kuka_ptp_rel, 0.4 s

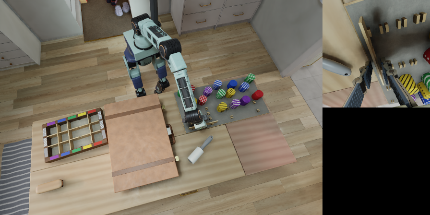R joints -4 66 -9 56 39 60 -98, 714 111 54, 9 42 -90, -98 21 0, 24. Torso joints 423. Base. Camera 872 -271 1116, -34 16 -93, 44 90 -1

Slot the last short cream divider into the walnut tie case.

GRIP(0.0)
